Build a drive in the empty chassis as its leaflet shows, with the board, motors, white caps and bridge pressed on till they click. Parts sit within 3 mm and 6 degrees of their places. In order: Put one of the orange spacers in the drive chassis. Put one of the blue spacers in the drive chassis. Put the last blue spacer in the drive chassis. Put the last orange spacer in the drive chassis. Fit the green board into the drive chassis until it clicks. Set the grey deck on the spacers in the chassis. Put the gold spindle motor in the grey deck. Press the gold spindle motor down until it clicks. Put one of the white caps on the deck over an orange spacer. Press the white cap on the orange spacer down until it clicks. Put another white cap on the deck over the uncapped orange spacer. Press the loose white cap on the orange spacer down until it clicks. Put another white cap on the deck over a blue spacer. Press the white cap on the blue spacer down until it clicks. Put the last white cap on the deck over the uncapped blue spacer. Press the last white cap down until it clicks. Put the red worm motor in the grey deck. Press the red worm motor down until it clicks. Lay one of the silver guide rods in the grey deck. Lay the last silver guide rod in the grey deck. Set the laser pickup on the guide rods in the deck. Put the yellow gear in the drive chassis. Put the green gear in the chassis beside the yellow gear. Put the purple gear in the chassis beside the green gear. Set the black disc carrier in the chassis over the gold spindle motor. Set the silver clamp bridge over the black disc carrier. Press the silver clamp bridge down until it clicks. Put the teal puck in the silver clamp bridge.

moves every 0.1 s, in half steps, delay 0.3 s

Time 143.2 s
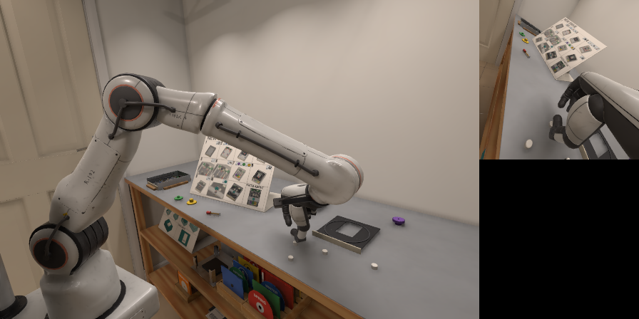C513 R533596409496597525485475596008t524545655i525588657m508561605r486557594l470556584e453500370

hold
hold
hold
hold
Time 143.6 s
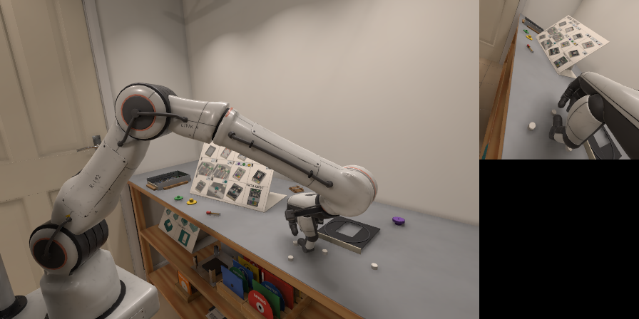C513 R536600406496597524483476596008t524545655i525588657m508561605r486557594l470556584e457503368

R497500503
hold
hold
hold
R494500509
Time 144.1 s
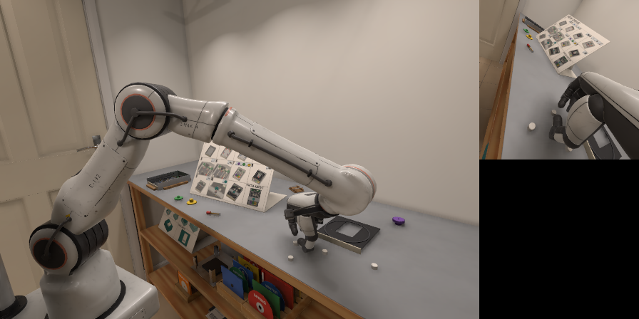C513 R536600406496597523483476596008t524545655i525588657m508561605r486557594l470556584e456503369

R490504514
R491506512
R495508505
R498510500
R498514500
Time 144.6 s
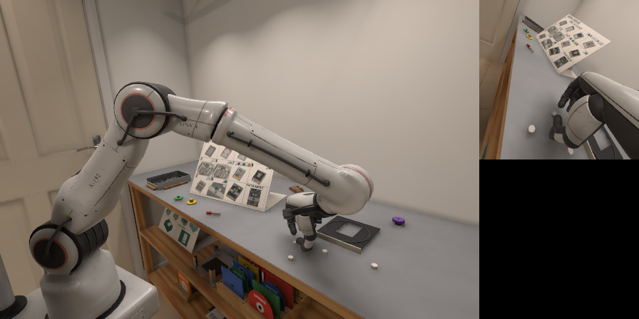C513 R535600408496597523483476596008t524545655i525588657m508561605r486557594l470556584e456502369

R498510500i500499499
R498506500i501499499
hold
hold
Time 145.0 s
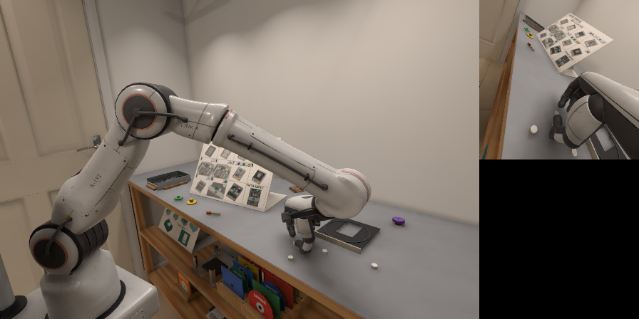C513 R535603408496597523483476596008t524545655i525588657m508561605r486557594l470556584e457503369

Rt500502500i500497500
Rt500505500i500495500
Ri499495500m501501500
Rt500504500i499495500
Rt500503500i500495500
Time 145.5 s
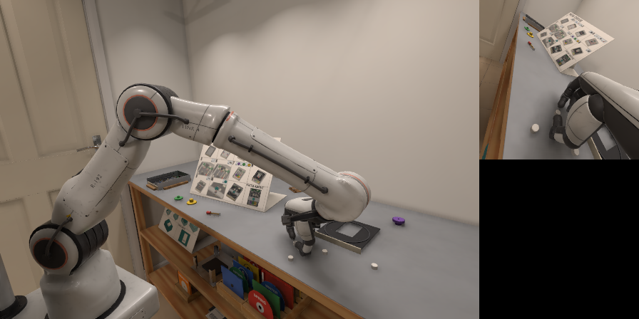C513 R535604408496597523483476596007t524546655i526587657m508561605r486557594l470556584e457503369

Rt500503500i501495500
Rt500504500i501495500
Rt500501499i500498499r500500499
Rt501502497i500497497m500500496r500500496l500500497
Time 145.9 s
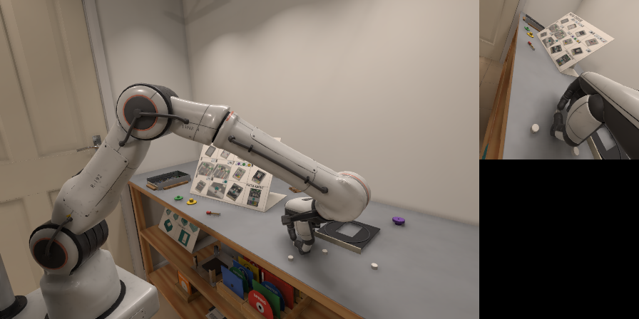C513 R535604408496597523483476596000t524551655i526581657m509562605r486557594l470556584e457503369

Rl501500496
Rt501504498i501496498m500500495r500500496l501501496
Rm500500495r500500496l501501496
hold
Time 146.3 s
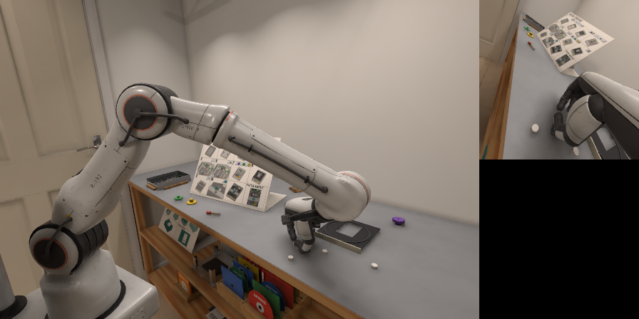C513 R535604408496597523483476596000t524552655i526580657m509562604r486557593l470556584e457503369

R498496501i500496499m500500496r499501497l500501497
R495484503
R490470506m500500498r500502498
R472460516500502498500
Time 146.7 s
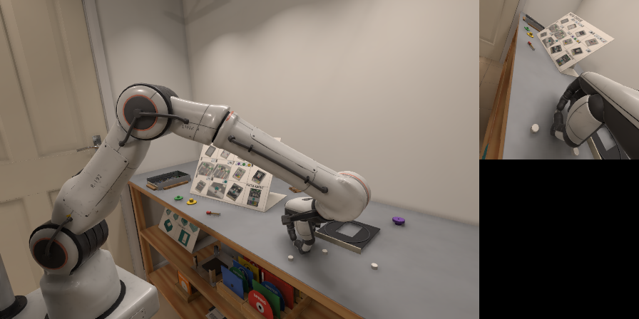C513 R535604408496597523483476596000t524552654i526580657m509562598r486557588l470557579e457503369

R449460531
R425460548500502500500
R408466560501504502500
R398472566501504502500
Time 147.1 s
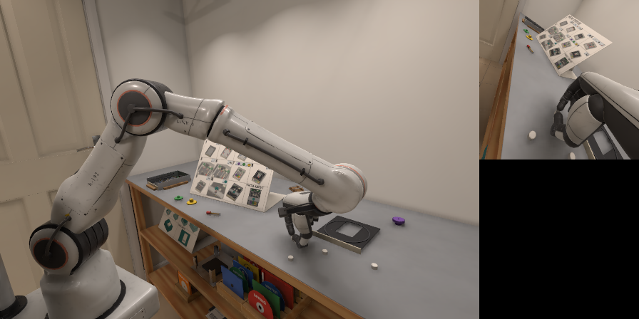C513 R532599410496597523483476596000t524551655i526579657m509562595r486558585l470558577e453500370

R398478568500504500500
R399480569500504500500
R401482571501504502500
R402486574
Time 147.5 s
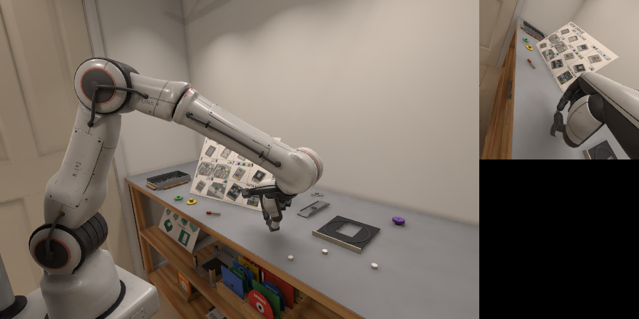C513 R514592422497597524486476596000t524551655i526579657m509562595r486559585l470558576e435489374

R402488577501502502500
R405488580504504501500
R407490581504506501500
R408492583
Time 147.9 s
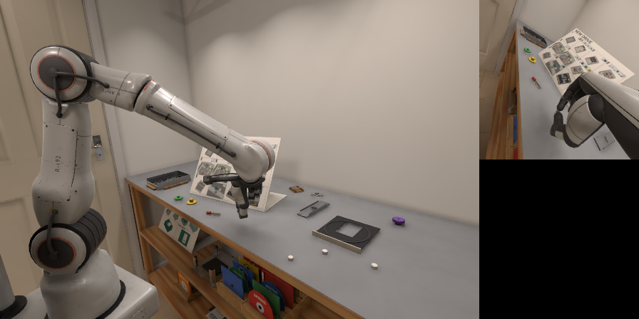C513 R492589437497597523489477597000t524551655i526579657m509562595r486559585l470558576e415483376

R412492586502504500500
R415492589504504501500
R417492589504504501500
R419494592504504501500
